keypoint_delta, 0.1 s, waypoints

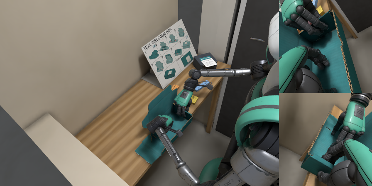R 136 874 689, -1 99 -13, -69 -10 -71, 7, tips 16 34 124, 24 56 124, 6 57 124, -10 43 55, -22 41 51. L 29 892 599, -7 100 4, -46 1 -89, 50, tips 15 -14 125, 23 -79 125, 6 -79 125, -10 -40 66, -22 -39 60. Base. Camera 910, -9 70 71, 99 13 0

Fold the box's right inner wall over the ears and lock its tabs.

R510503512478497477484493484t500501500i499497498m500501500r500500500l500500500 L500506499497501496501501504t501501501i501499500m500500500r500500500l500500500 B500500500
